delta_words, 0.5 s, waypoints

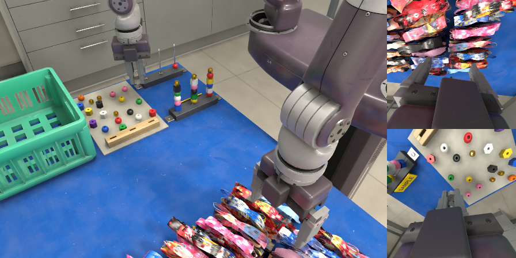R -162 489 741, 3 100 -1, -100 3 -9, 17. L 147 459 279, 0 100 0, -56 0 83, 94. Base. Camera 566, 0 68 73, 100 0 0

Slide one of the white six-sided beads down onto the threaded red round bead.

R right 93 up 66 away 137 cw 24 tipright 6 close 17 L right 0 tipaway 0 B500500500
